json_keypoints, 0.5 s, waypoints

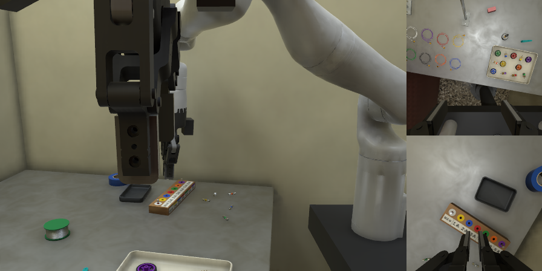R 512 -443 85, 6 2 -100, 27 -96 0, 14. L 453 165 307, 0 0 -100, 0 -100 0, 85. Camera 416 404 368, 1 -97 -23, -100 -1 0
{"right": {"points": [504.7, -445.3, 205.1, 506.9, -427.0, 85.3, 516.2, -459.7, 85.3]}, "left": {"points": [453.4, 165.0, 427.2, 453.3, 112.3, 307.2, 453.4, 217.7, 307.2]}}

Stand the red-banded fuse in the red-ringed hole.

{"right": {"points": [522.2, -407.8, 198.6, 510.4, -394.9, 78.7, 536.7, -416.4, 78.6]}, "left": {"points": [453.8, 164.6, 427.4, 453.8, 111.9, 307.4, 453.8, 217.3, 307.4]}}
